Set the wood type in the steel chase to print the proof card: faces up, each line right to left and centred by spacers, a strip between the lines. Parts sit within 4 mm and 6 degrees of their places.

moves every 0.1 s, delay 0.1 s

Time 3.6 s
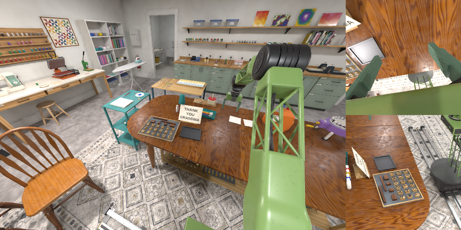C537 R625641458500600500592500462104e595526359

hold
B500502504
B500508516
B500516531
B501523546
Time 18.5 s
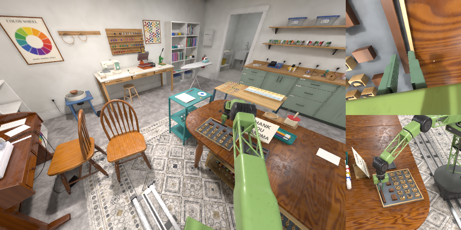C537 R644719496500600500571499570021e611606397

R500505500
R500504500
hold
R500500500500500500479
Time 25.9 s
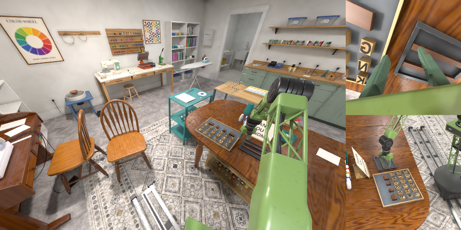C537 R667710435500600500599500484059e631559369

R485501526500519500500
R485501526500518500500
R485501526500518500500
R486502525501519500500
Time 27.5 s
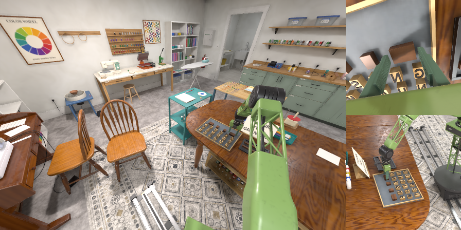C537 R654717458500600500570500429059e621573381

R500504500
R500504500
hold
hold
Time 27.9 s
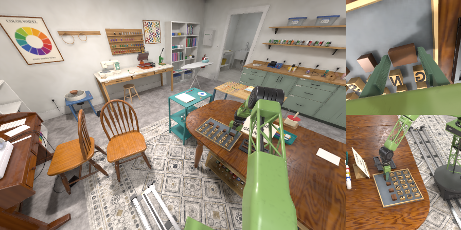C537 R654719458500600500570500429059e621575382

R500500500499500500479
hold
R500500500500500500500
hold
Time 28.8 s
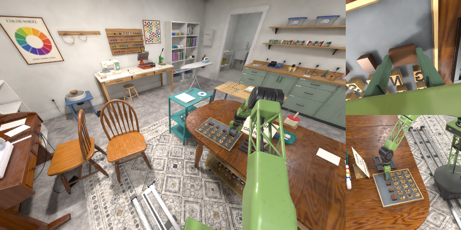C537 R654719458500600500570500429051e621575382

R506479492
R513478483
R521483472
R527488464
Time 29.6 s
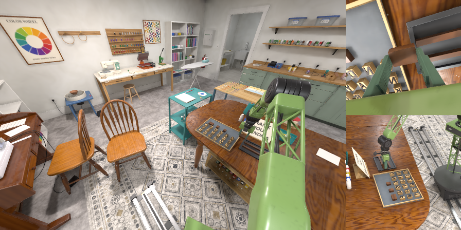C537 R669708437500600501570500429051e631559369

R532500457
R532501457
R532502457499500500500
R530503460
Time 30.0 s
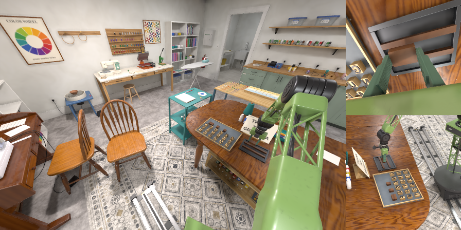C537 R683708419500600501571500429051e642554359

R526506464
R520509472500499500500
R514512481
R507511490
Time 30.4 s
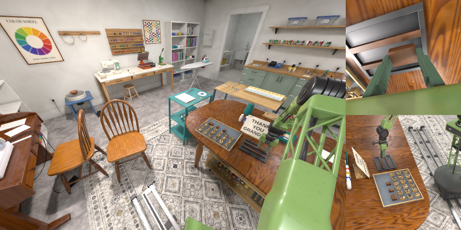C537 R694710404500600500571500430051e651553351

hold
R501500500
hold
hold
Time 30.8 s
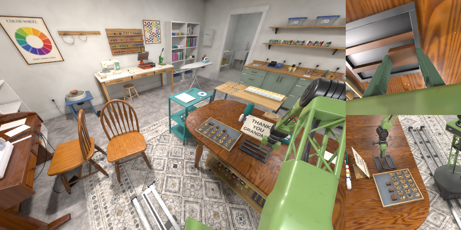C537 R696713401500600500571500430051e654555350

R500507500
R501514500
R502516500
R501513499
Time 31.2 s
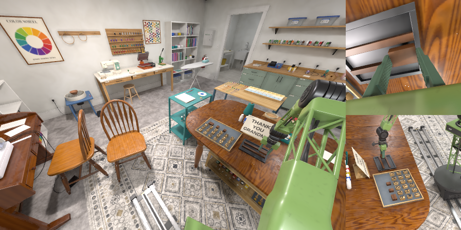C537 R696716401500600500571500430051e654557351

R501508498
R501506498500500500510
R501503499500500500507
hold
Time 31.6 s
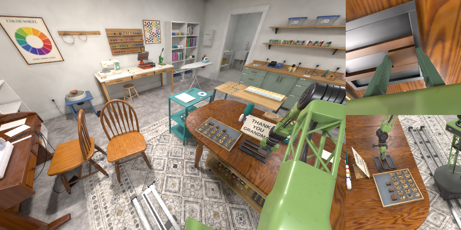C537 R697720401500600500571500430052e656560352

hold
R500498500
R500494500
R499488501
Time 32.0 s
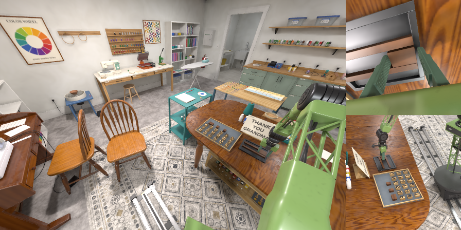C537 R697720400500600500571500430058e656560352

R495484505
R490483512
R481485522
R473489532
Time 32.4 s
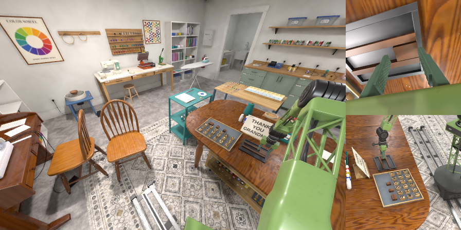C537 R695714403500600500571500430058e653556352

R467493539
R465496541
R465498541
R465499541
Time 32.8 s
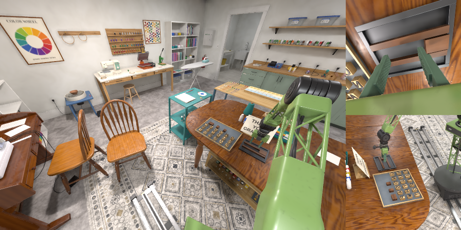C537 R682710418500600500571500430058e642556360

R465500542
R464501542
R464500542500501500500
R465500542
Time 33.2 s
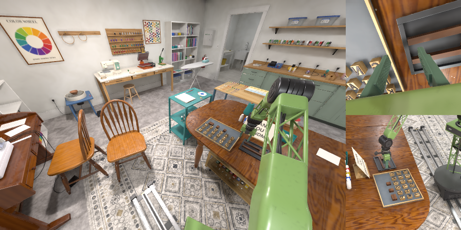C537 R667710436500600500571500430058e630560370

R465500542
R465501541
R465500541
R465500542
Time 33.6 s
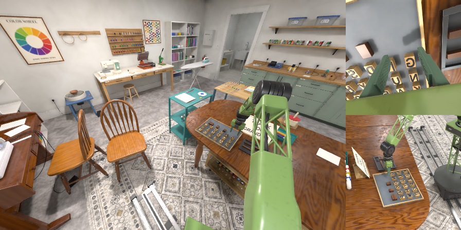C537 R652710454500600499571499429058e619566379

R464500542
R464500541
R465501541
R465500542
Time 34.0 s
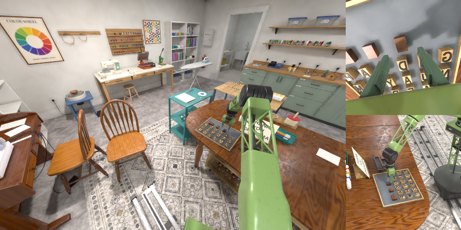C537 R637710472500600499571499429058e608574387

R465501542
R465502541
R468505537
R473506532
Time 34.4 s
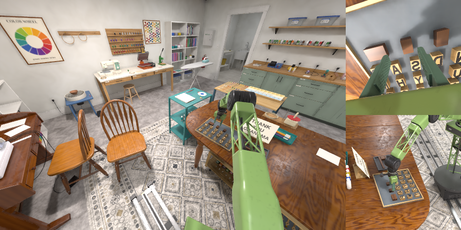C537 R622710490500600499571499429058e598586395

R481508523501501500500
R489509514
R495505506
hold
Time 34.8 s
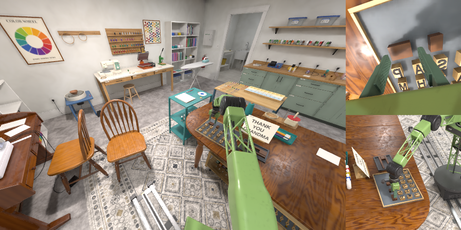C537 R613713500500600500570500429058e592597400

hold
hold
R500507500
R499512500
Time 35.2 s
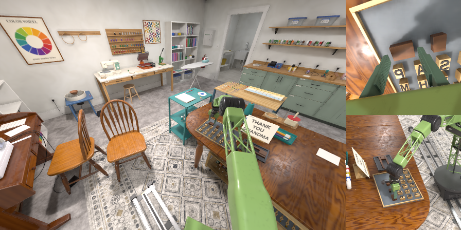C537 R613714500500600500570500429058e592598400

R499513501
R500508501
R500505500
R500504499
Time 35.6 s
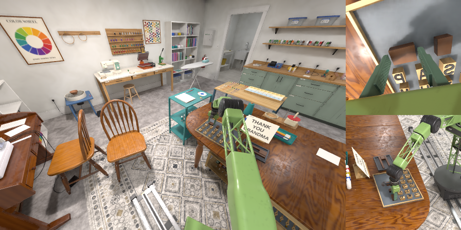C537 R612718501500600500570500429058e592601401

R500502500
hold
hold
R500500500500500500480
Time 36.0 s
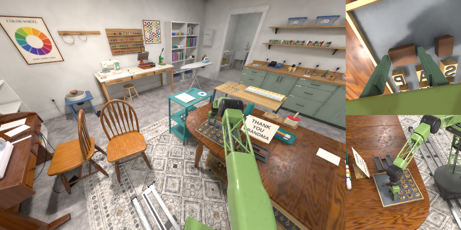C537 R612719501500600500570500429058e592602401

hold
hold
hold
R500499500
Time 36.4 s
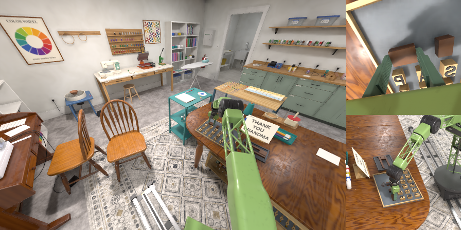C537 R613719501500600500570500429051e592602401

R500494500
R501488499
R504482494
R509479488
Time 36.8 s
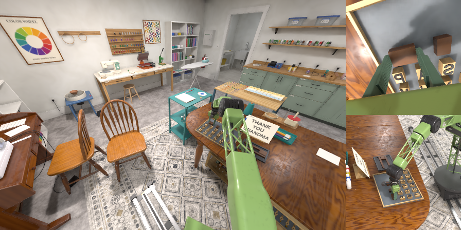C537 R613717501500600500570500429051e592600400

R519479477
R527484466
R533489459
R534493457
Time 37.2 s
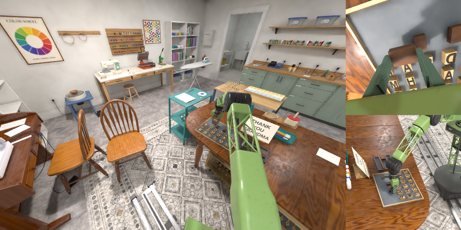C537 R620709491500600500570500429051e596586395

R535497456499499500500
R535499456
R536500456
R536500456
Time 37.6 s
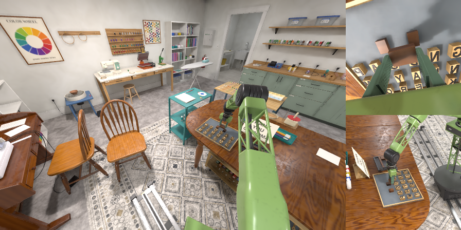C537 R635707473500600500571500429051e607572387

R535499456
R535499456
R535500456
R535500456500499500500
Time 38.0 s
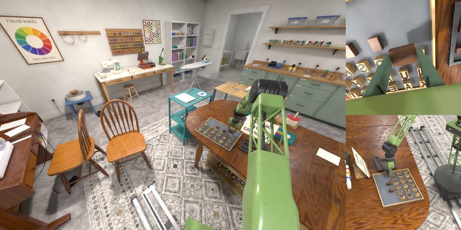C537 R650707454500600500571500429051e618563378

R535501456
R534502457
R531505461
R527507466
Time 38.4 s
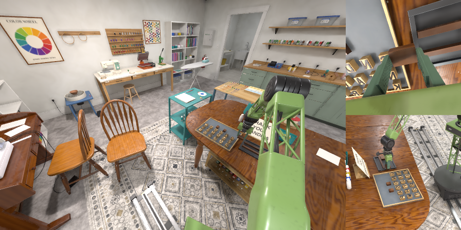C537 R665708435500600500571500430051e629557368

R520511476
R512512485
R505509493
hold
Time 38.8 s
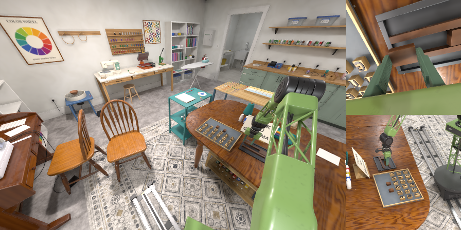C537 R673712424500600500571500430051e637557364

hold
hold
R500506501
R500513501
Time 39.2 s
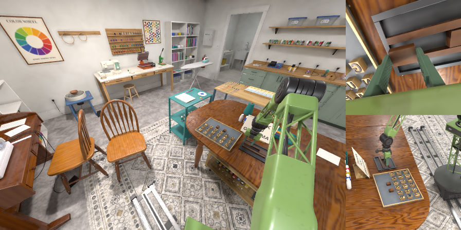C537 R674713423500600500571500430051e637557364

R500515501
R499512501
R498508501
R498507502500500500510
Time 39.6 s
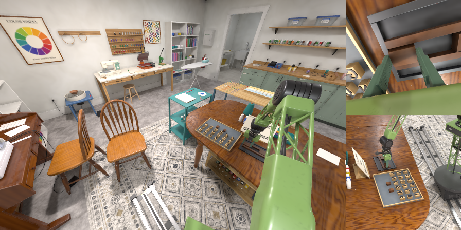C537 R673719424500600500571500430051e638561366

R499503501500500500507
hold
hold
R500499500
R500494500
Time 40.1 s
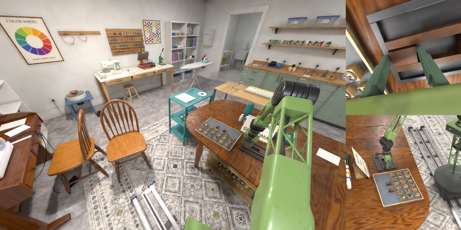C537 R673720424500600500571500430058e638562367

R500488501500499500484
R496484502500494500500
R491485505500489500500
R484488510500485500500
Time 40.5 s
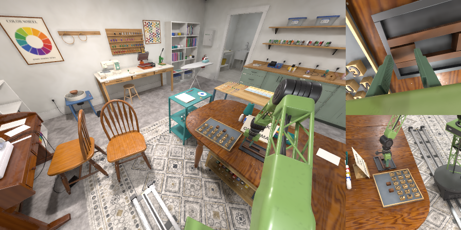C537 R672716424500600500574500432042e637559366

R477490514500482500500
R472494516500481500500
R470496518500481500500
R470499518500481500500
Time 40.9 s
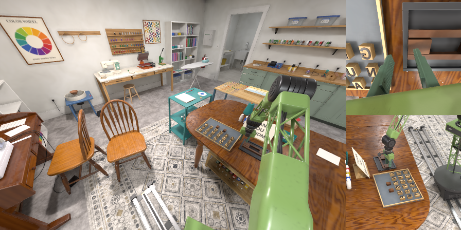C537 R663711430500600500588500453042e630556368

R470500518500481500500
R470500518500481500500
R470500518500481500500
R470500518500481500500
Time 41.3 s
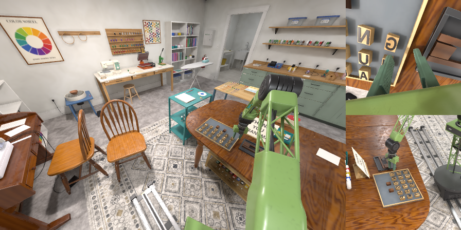C537 R651711438500600500598500480042e621557373

R470500518500481500500
R470500518500481500500
R469500518500481500500
R469499518500481500500
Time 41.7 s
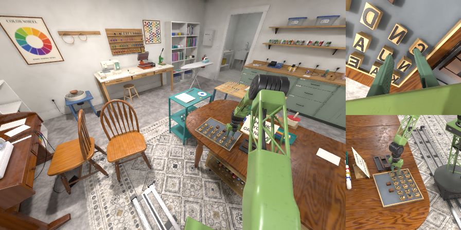C537 R638711445500600500600500508042e612558377

R470500518500481500500
R470500518500481500500
R470500518500481500500
R470501518500481500500
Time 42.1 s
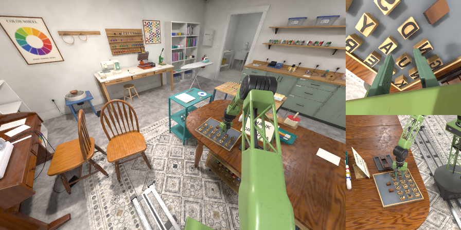C537 R625711453500600500593500536042e602560381

R471502517500481500500
R473504516500481500500
R477505514500481500500
R483508510500484501500
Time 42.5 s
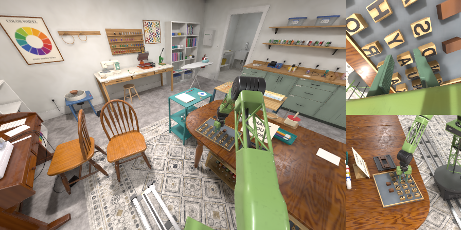C537 R612712461501600500579500561042e594562385

R490508507500488501500
R496505503500493500500
hold
hold
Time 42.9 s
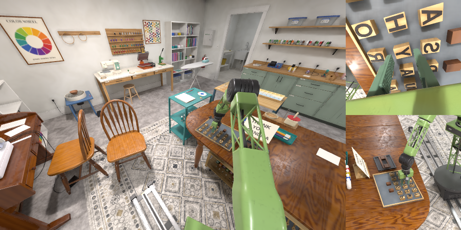C537 R607714464500600499567500575042e591566388

hold
R500507500
R500512501
R500513501
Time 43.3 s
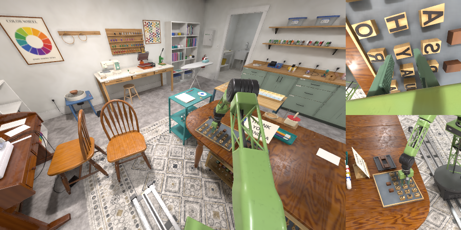C537 R607715464500600500566500575042e591566388

R500507500
R500503500
hold
R500500500501500500480
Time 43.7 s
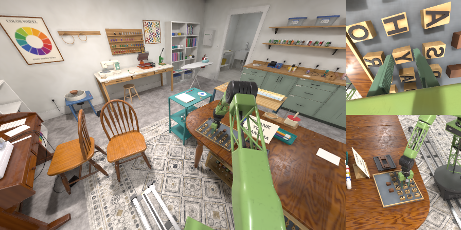C537 R607719464500600500566500575042e591569389

hold
hold
hold
R500499500
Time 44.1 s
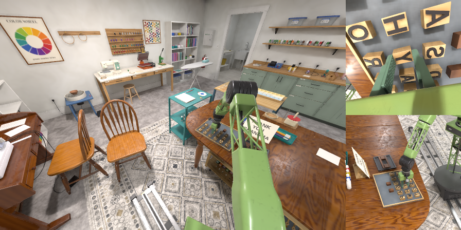C537 R607719464500600500566499575035e591569389

R500494500
R501488499
R506482496
R513479491
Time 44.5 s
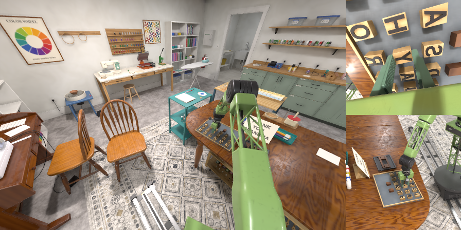C537 R607717464500600501566499575035e591567388

R525481483
R536484476499501500500
R543490471
R546494469
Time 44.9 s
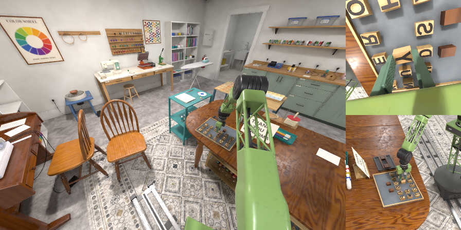C537 R620708455500600500567500574035e600557381

R547497468500501500500
R547500468
R547500468
R547499468500501500500
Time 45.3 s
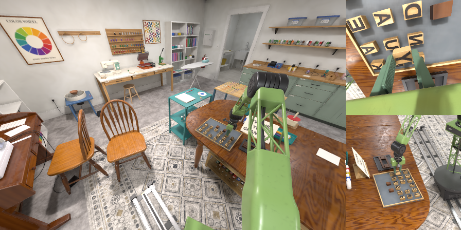C537 R640707442500600500568500574035e614553373

R547499469
R547500468
R547501469499501500500
R547500468
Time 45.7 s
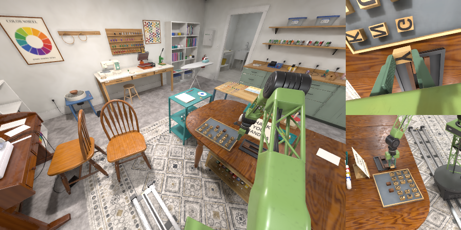C537 R657707430500600500568500573035e625552367

R546502468
R545502469500501499500
R542505472
R536508476500501500500
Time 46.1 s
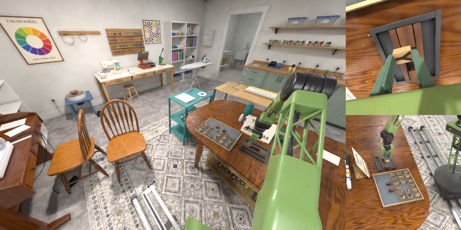C537 R677708416500600500569500572035e639551359

R526511483
R516512489
R507508495
hold
